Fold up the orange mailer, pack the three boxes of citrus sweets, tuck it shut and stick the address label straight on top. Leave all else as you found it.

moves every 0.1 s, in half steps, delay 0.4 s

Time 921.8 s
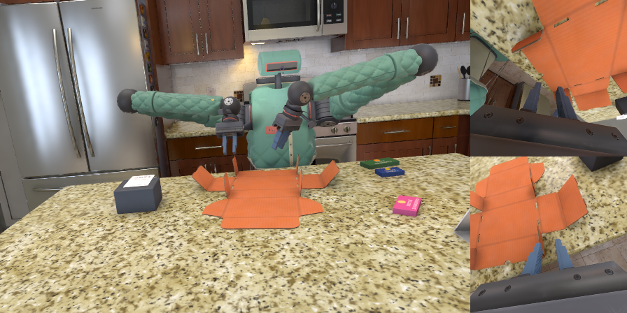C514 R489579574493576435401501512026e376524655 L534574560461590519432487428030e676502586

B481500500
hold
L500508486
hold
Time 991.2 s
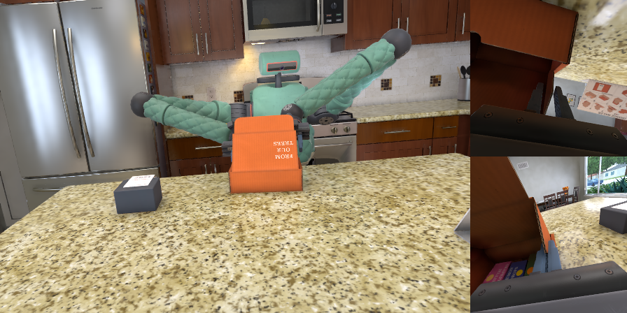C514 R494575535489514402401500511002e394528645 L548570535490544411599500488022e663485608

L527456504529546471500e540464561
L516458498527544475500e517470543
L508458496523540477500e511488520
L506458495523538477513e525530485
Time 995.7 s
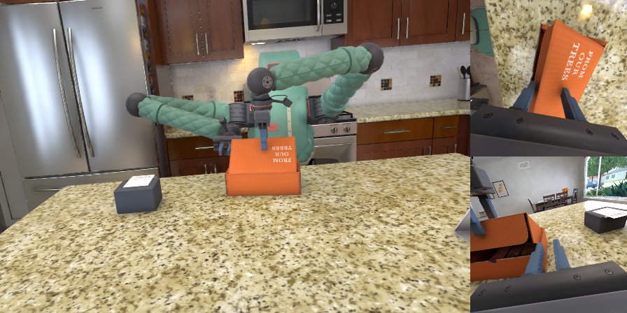C514 R479572550490513401401485508020e379530667 L521566531501600502487502401054e632495593

R381508472505482578500e474538570 L506532526528500497500
R382506471505482578500e482532555 L505532518531500497500
R384506472503482577500e487530544 L506526509524500497500
R388506472503484574500e493516529 L504518505513500499503
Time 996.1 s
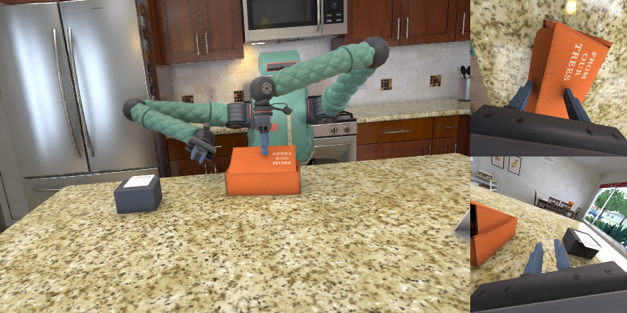C514 R454575544497512401424435495023e369540688 L521573536499599489487489401061e636494594

R407508459502486564500e501512496 L504512505506500499503
R436504444502490547500 L503506502503500499494
R464508456502494526500 L507476490
L511444473500500500473
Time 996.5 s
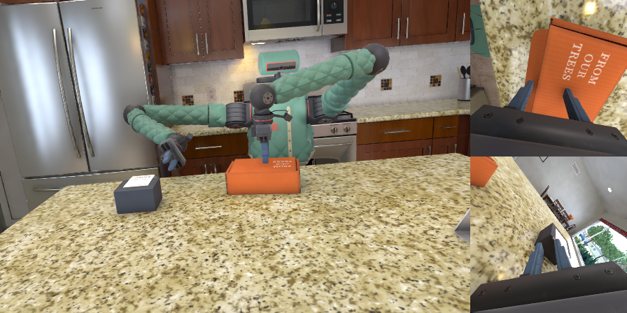C514 R429577537502515401472405485023e365546700 L522579539501600507486507401060e635500591

R502494501 L518438449497500501500
L525456425492500502467e476508493
L529474408489498502500e472516488
L526480411490498500500e470520487
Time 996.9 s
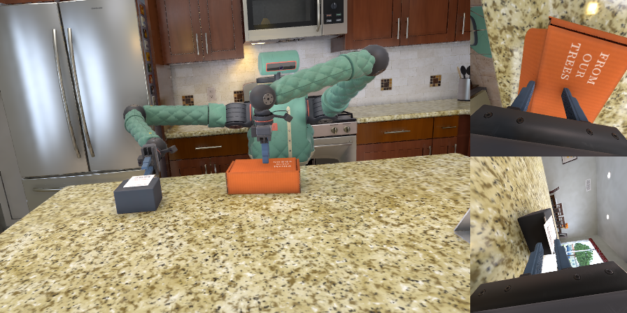C514 R417580528504517402501402483023e366545697 L522576538501600508486508401043e634499591

L519486443494500501500
L508494481
hold
hold
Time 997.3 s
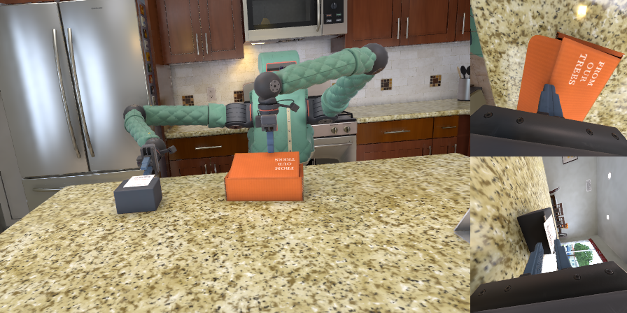C514 R417579528504517402500401483023e366545697 L527568521500600502487502401000e633499591

hold
hold
R504496501
R506494502
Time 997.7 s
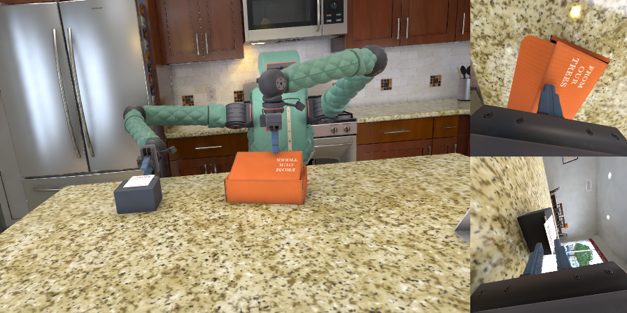C514 R417579528504517402500401483023e366545697 L528567516500600500487500401000e633499590

hold
hold
hold
R513478502512504501505e509476477
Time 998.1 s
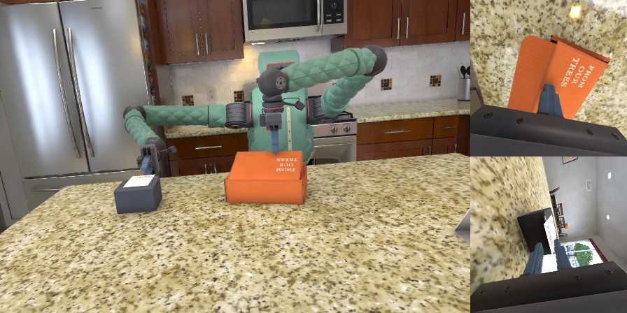C514 R417579528504517402500401483023e366545697 L528567516500600500487500401000e632500590

R526460501523506499500e515450467
R536448500528504497500e519434465
R535454502531504497500e521438461
R538454494535504495508e531422451
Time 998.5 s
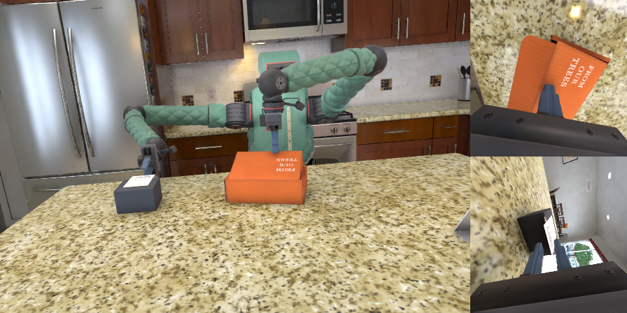C514 R417579528504518402500402482023e366545697 L528567516500600500487500401000e632500590

R548454482538502490500e542408434
R557452473541502487500e546426422
R568462457541498479512e550448406
R578480435539494471500e559462385
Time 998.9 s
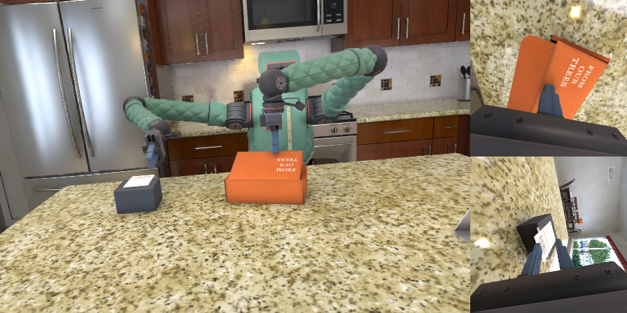C514 R425568527501541409496409459036e370529691 L528567516500600500487500401000e633500590

R587490414539490464512
R590496407539490461500
R593498409536490461511
R598502412535490463500e586534355
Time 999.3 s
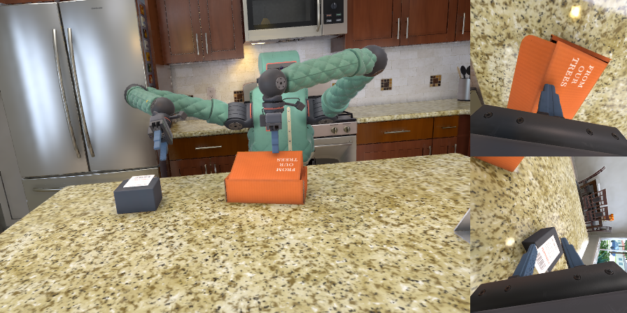C514 R438561518510565425485426434048e380516674 L528567516500600500487500401000e632500590

R602510422534492468509e593536363 L503488502
R610514427532492474500e604540365 L502470504
R613522437529494479508e609542371 L502456504
R617526442527494482500e616548378 L502452504
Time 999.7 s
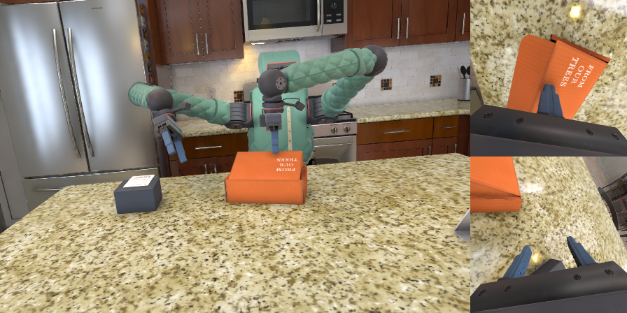C514 R455562500531576443475449418071e391516654 L528567516500600500487500401000e632499590

R616528443527496485509e628552384 L501460503501502498528
R616528443527496485500e642558384 L492478502506506499500
R609536451523496487503e641558400 L486498500510510500540
R604550462518498488500e628562415 L484502499513512499540
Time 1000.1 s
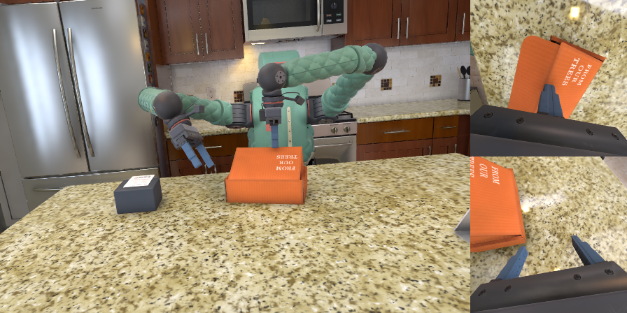C514 R480567483550580466473478406088e415523624 L528560516500600500487500401000e632497592

R592562475512498493500e604566436 L483500500512510496540
R583572489e579564452 L483498503512510496540
R563560497e557548469 L486498503508508498525
R535532502e542536478 L496498502506506499500
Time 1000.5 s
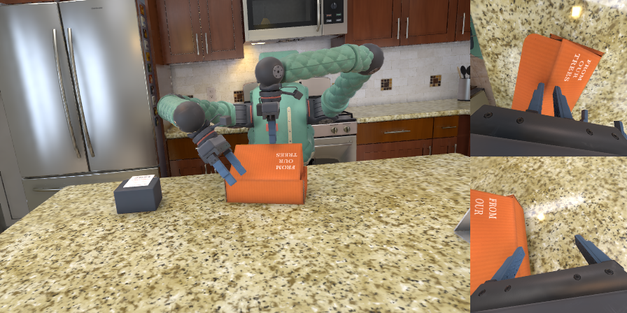C514 R503576472559579483475498403100e440532606 L526558516501600507480507402040e627498591

hold
L502496504500500500500
R501498503
hold
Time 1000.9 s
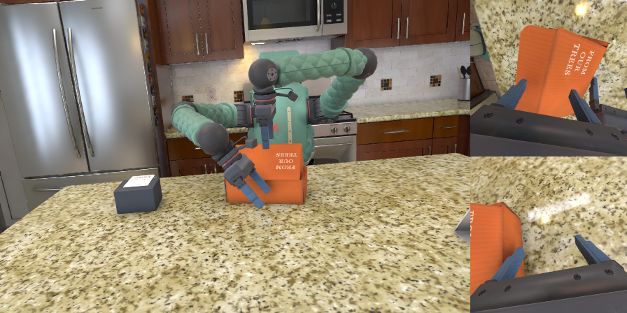C514 R516588470560579485475500403100e447538601 L523559515503599514475514404084e621501589

hold
R501498503
L503498502
hold
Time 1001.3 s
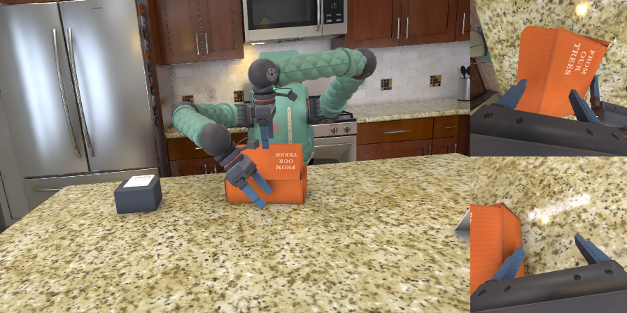C514 R516588470560579485475500403100e447538601 L523558516503599514475514404084e621501589

R502496504
hold
hold
R503496507 L508508513
R505496511 L512520525
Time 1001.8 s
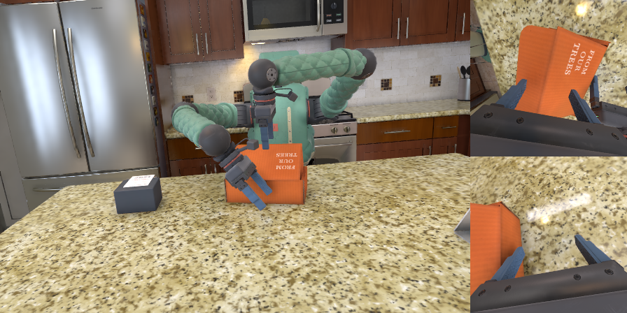C514 R516588470560579485475500403100e447538601 L523559516503599514475514404084e621501589

R505496513 L509522518
R507494512 L503518502
R504496508 L500516493
L500514490
L499510487
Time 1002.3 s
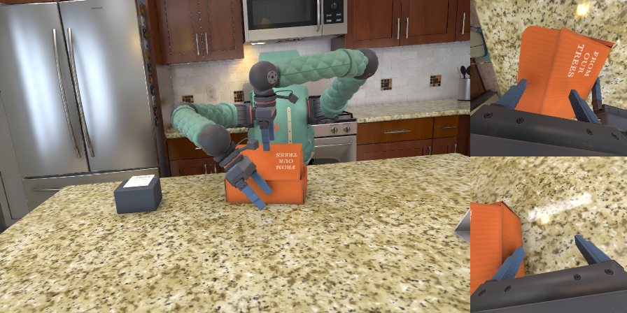C514 R516588471560579485475500403100e446538602 L524561518504599514475514404084e623501589

L499508487
L500504493
hold
hold
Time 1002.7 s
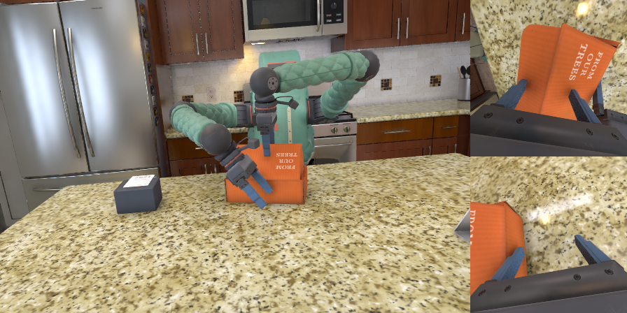C514 R517588472560579485475500403099e445538602 L523566517504599514475514404084e622504587

hold
R502496504500502500500 L501504496497500501496
L500508490494500501480
L500506490489500502500
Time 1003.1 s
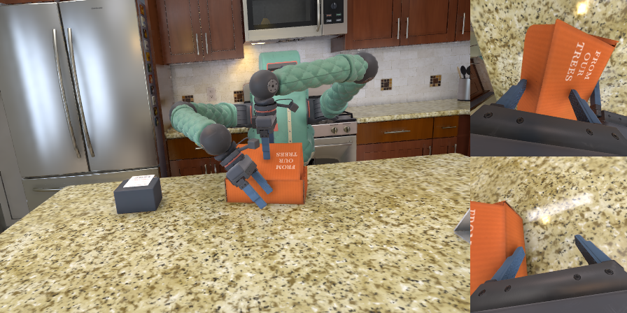C514 R517588472560579485475500403099e445538602 L523567515504599514475514404084e622505587

L501500496484500506482
R503496502 L501496496478500507500
L501498498478500507500e511496502
L499500497485500504500
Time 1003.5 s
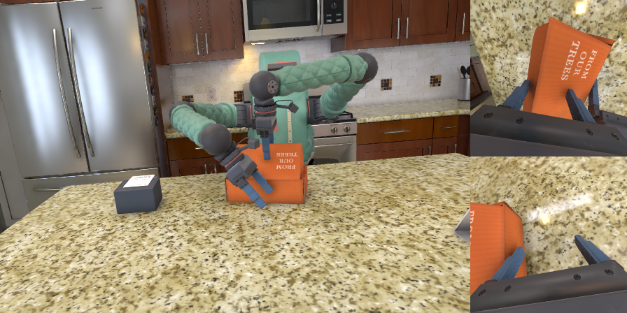C514 R517588472560579484474500403100e444538603 L523568514503599512475512404065e621505587

hold
L501498498
hold
L503500499
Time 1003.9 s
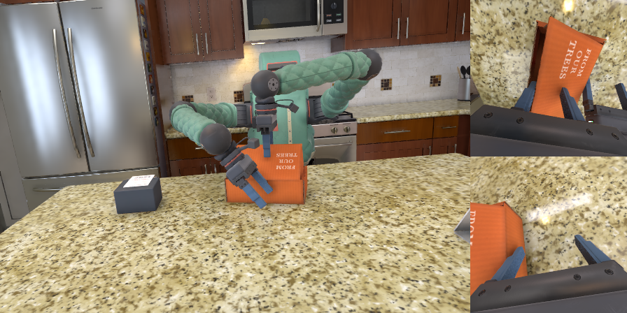C514 R517588472560579484474500403099e445538602 L522567513499600496475496403047e627501589

L505512511491498503500
L507526522485498504508
L510532528496500502500
L510534531511500498512
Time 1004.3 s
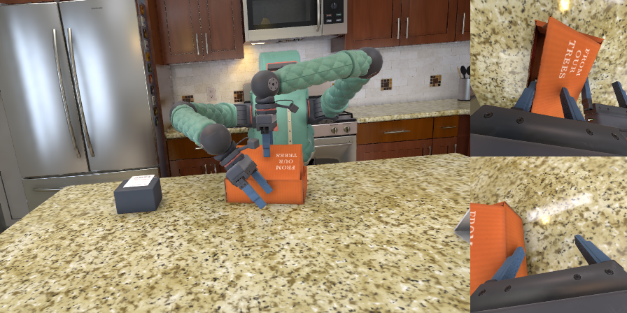C514 R516588472560579484474500403099e445538602 L522567512499600496474495403047e627501589

L508530524518500495500
L505520518518500495500
L502514511518500495500
R497488505 L502512504515500496500
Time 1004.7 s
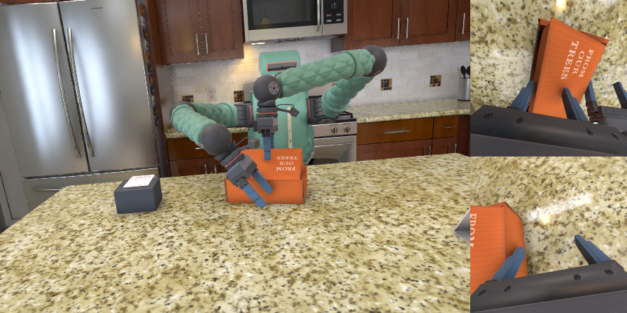C514 R517588472560579484474500403100e445538602 L523572516497599490475490404056e631500590

R467458502 L502512501511500498500
R436426502499498502496 L502514501
R412416513493500503500e481476514 L502510501503500499500
R404428527488502507488 L502498501
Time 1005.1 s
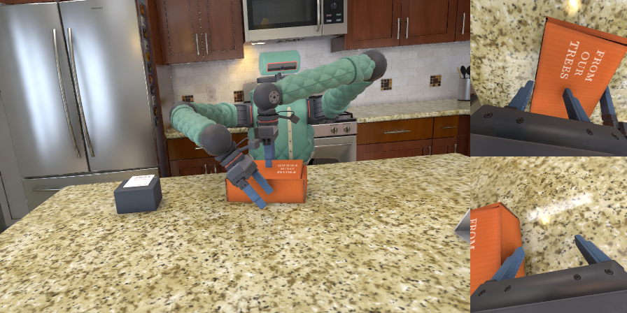C514 R517588472560579484474500403100e445538602 L524577519501600503475503403060e630504588

R400446541480504511500 L502472501e476504496
R397460551477504513493 L502448497500500500481
R396464557474504514500e408482568 L507444478497500501500
R399466557473504515491e417478572 L514460459494500501467
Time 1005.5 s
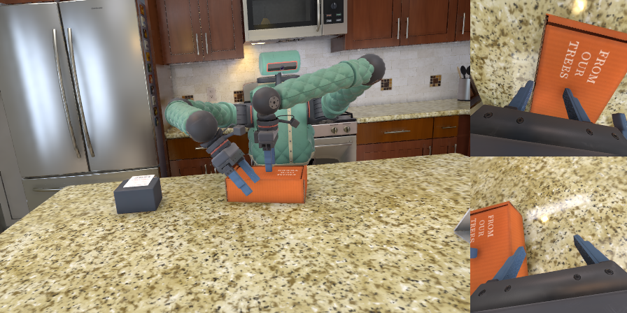C514 R502575473558579482474497403088e435530609 L524580519502600508475508403060e628507586

R402468559473504518500e422482575 L518474442493500503500
R400472562472506520489e420488581 L519480436491500503480
R403476572470506523500e421488591 L518482435491500503500
R409482581468506526488e425486599 L515482442492500502500
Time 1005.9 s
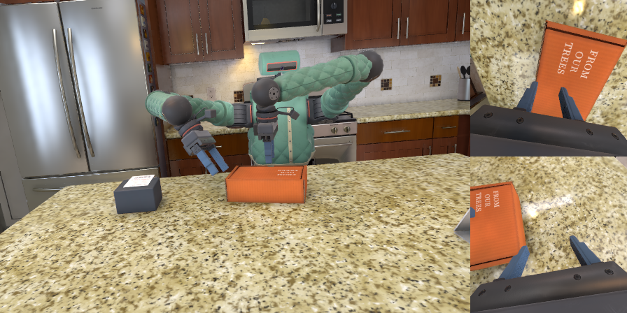C514 R480567483550579466473477407072e412522627 L524571516502600507475507403030e626504588

R415488590465508530500e431486605 L511488466
R417494594463510533487e436488609
R423498595462510535500
R429500590465510534490
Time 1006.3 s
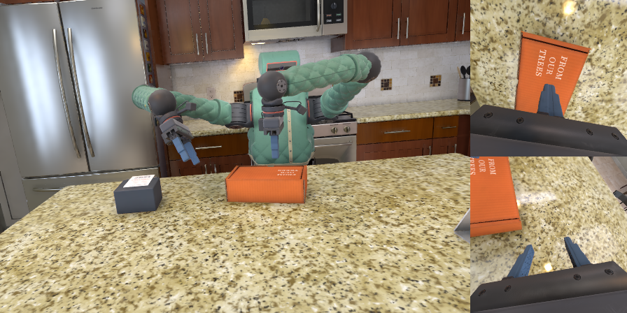C514 R459562497537577447474454415050e394517650 L528568502500600502475501403000e623506587

R427508586463510533500
R428512577461508529500 L503498499
R432524558460504523500
R440536534458498515500
